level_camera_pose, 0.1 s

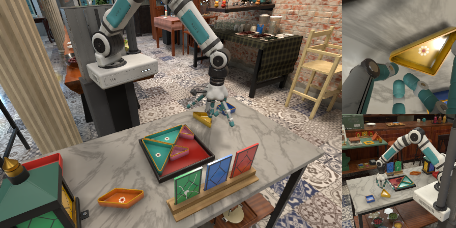R 171 473 706, -4 100 -2, 68 4 73, 14, tips 0 -15 147, 110 -36 131, 8 12 147, -9 13 147, -112 -36 129. Camera 540, -2 55 83, 100 4 0
R543618427496600498568504573014t500500500i500500500m500500500r500500500l500500500

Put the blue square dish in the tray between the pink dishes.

R552618437496600498575504566014i503499497
